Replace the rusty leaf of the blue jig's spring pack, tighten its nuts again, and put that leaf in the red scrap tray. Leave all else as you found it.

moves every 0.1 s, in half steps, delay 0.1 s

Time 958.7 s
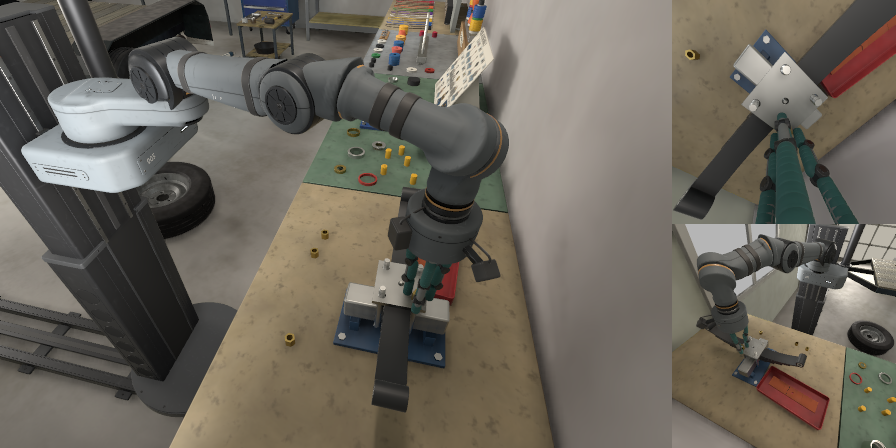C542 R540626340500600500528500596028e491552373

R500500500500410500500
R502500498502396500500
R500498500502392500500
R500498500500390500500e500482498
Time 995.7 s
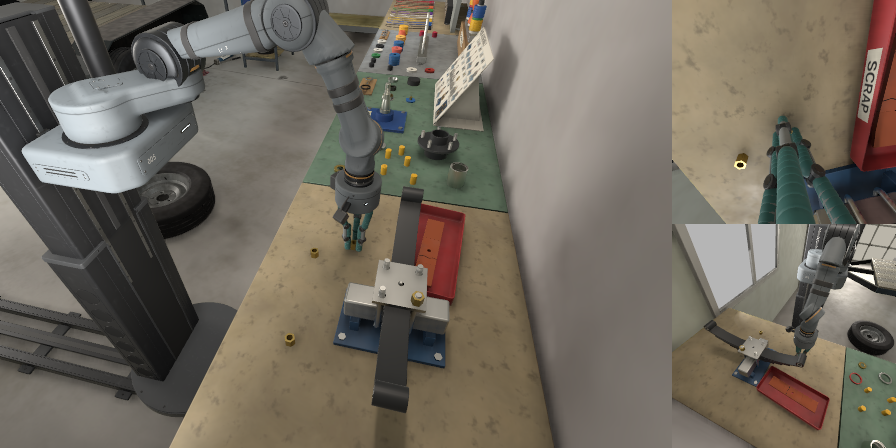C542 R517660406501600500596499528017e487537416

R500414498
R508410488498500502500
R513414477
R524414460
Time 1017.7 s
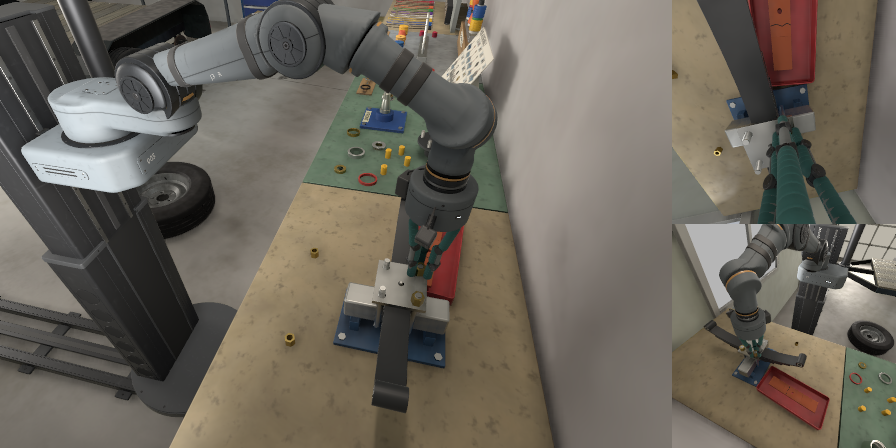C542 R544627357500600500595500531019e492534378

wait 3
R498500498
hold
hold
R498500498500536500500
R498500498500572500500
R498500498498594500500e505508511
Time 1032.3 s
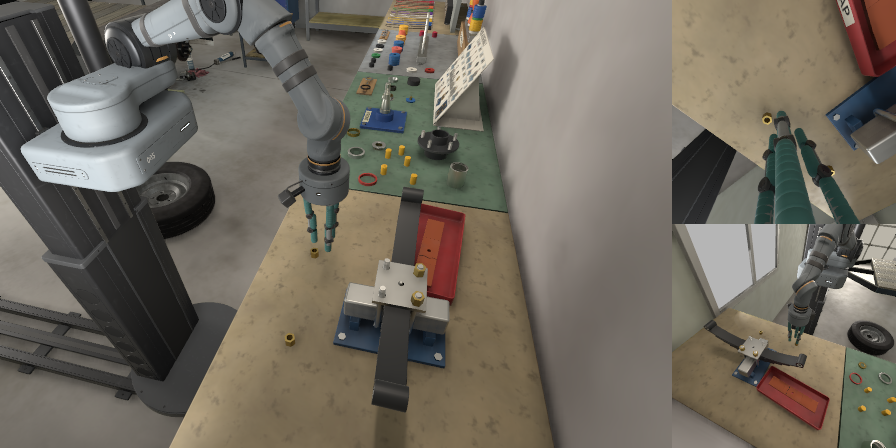C542 R498648396501600499599499489034e461532417

R476528520500466500500
R486516511500488500500
hold
R500500500
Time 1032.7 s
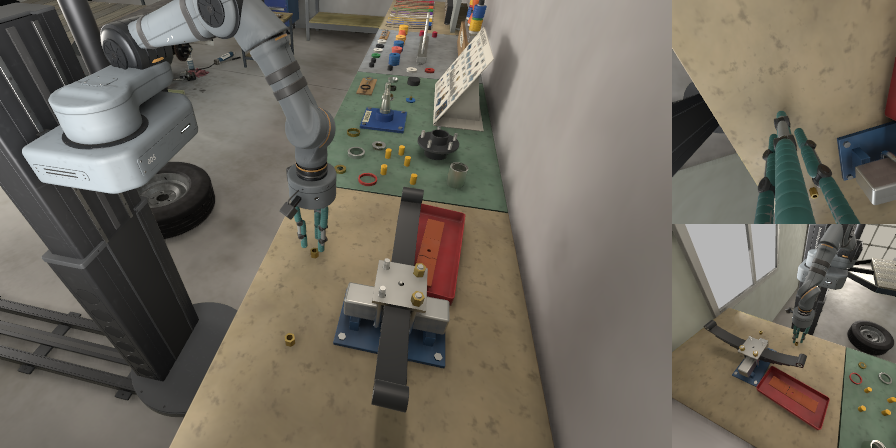C542 R492654400501600500598499521034e459534418

hold
R500500500
hold
R500502500
R500512500
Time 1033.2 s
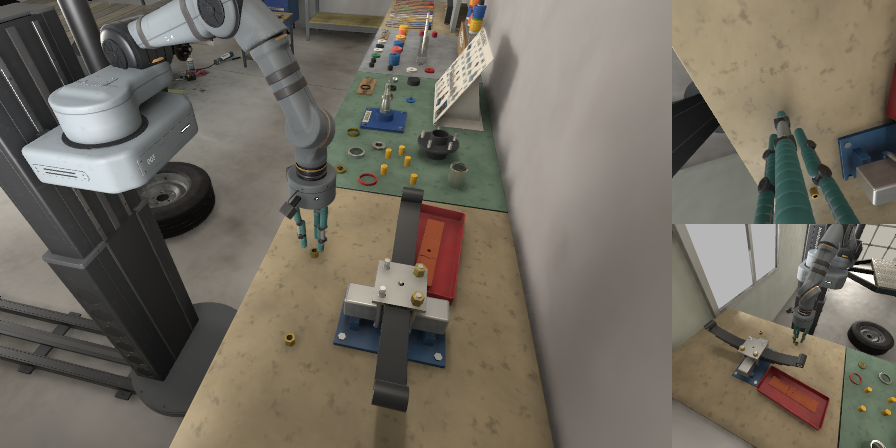C542 R492654400501600500598500521034e459534418

R502524498500498500500
R502534498
R502536498
R500530500
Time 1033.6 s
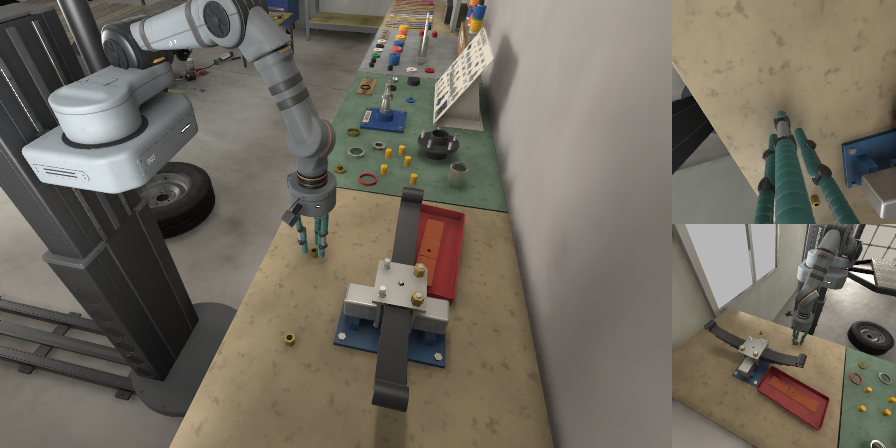C542 R492661400500600500598500522034e462539417

R500520500
hold
hold
R498500500500500500476
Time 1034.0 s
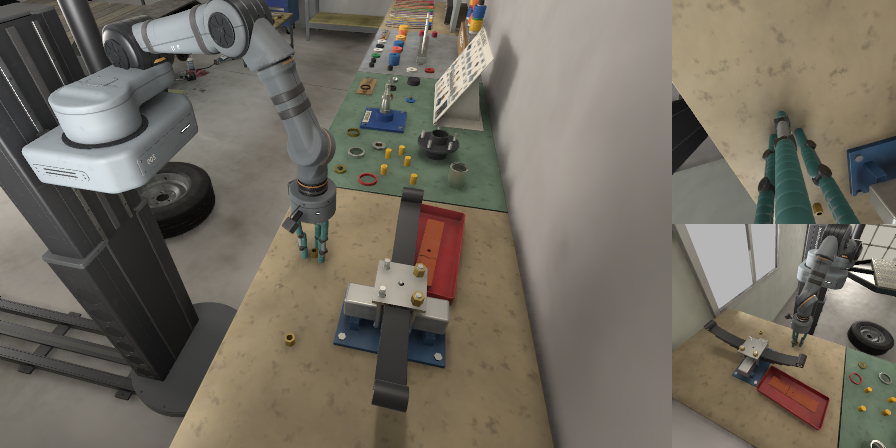C542 R492663400501600500598500522034e462541417

hold
R500500500
hold
hold
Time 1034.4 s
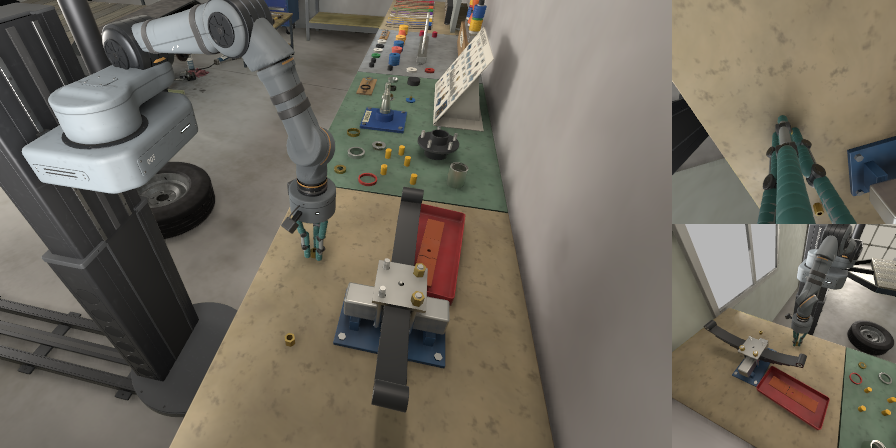C542 R492663400501600500598500522018e462541417

hold
hold
hold
hold
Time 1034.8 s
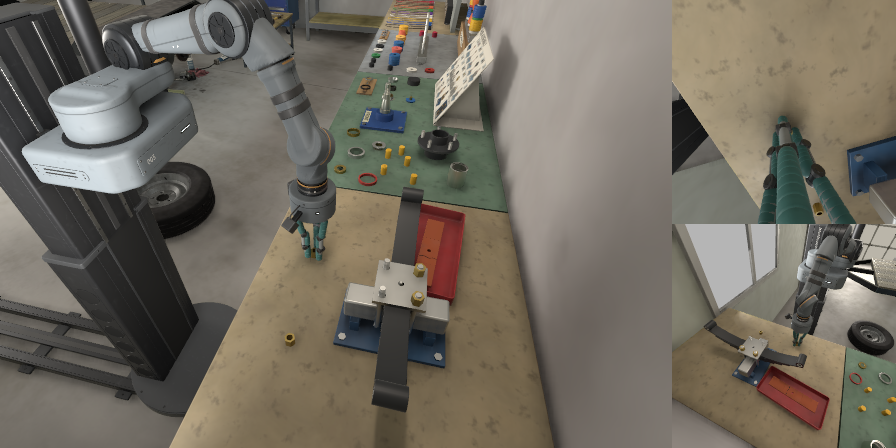C542 R492663400501600500598500522018e462541417

hold
R502482500
R507460494
R521442477500496500500
R536432459500494502500
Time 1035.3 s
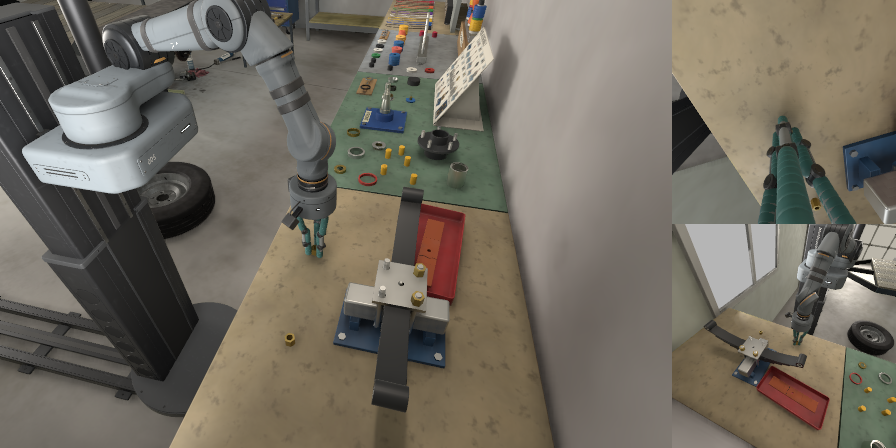C542 R493659399501600499598499522018e462537417

R548426448502494502500
R553426445502494500500e511474477
R553426443500492500500
R551426445500492500500
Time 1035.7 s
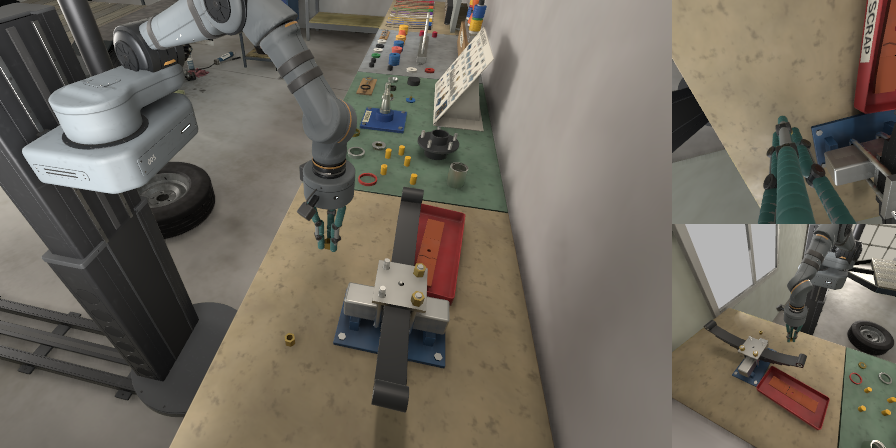C542 R502643389500600500596500527018e464530413

R553428443500494500500
R553430443500494500500
R551432445500492498500
R546440451500494498500
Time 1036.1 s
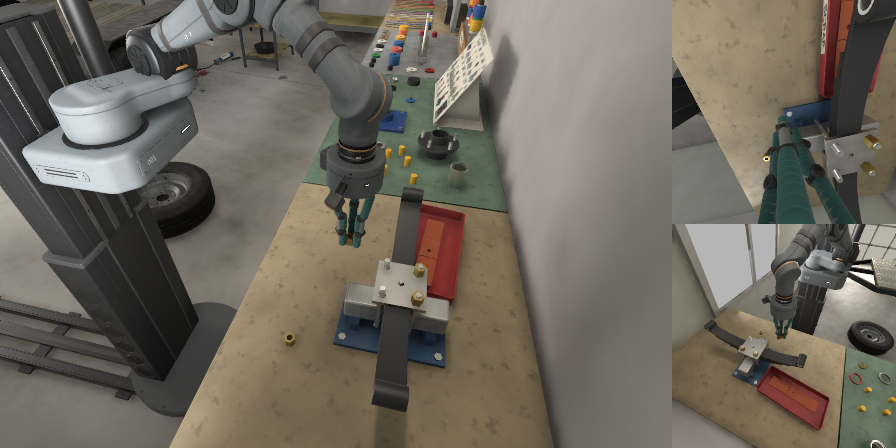C542 R515625375500600500595500533018e471525404

R543458455500496500500
R540476458500496500500
R540496458500496498500
R540510458500496498500
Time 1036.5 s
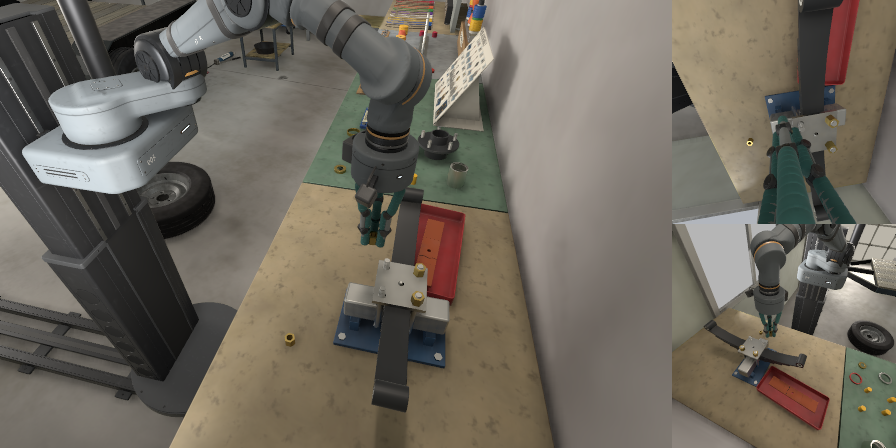C542 R523617366499600500593501536018e476526398

R526520471
R511522487e510524490
R502514500
R499504504500500498500
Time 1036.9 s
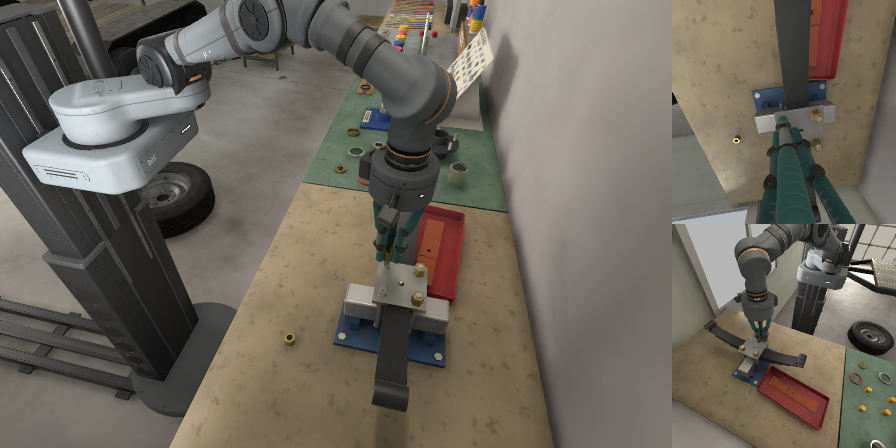C542 R529620360500600500593500538018e481531392

hold
R500500498
hold
hold
